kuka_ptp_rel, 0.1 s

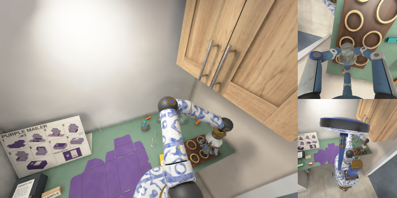R joints 3 70 -77 118 77 70 -110, 274 -337 882, 0 1 -100, 99 -11 -1, 40, tips 0 -28 146, 24 14 146, -25 14 146. Torso joints 572. Base. Head -14 40. Camera 23 131 1607, 75 -18 -64, -24 -97 0

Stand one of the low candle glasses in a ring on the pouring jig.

GRIP(25.6)
SET_index({index_x -1.6, index_y 0.7, index_z -0.1})
